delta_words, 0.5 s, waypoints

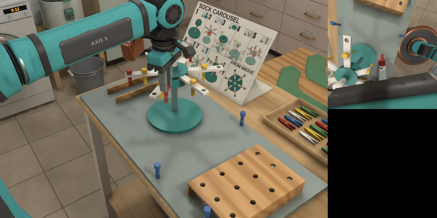R -9 541 821, 1 100 0, -48 0 -88, 17. Camera 807, -2 61 79, 100 3 0

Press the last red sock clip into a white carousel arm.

R right 114 up 21 away 49 cw 2 tipleft 1 close 17
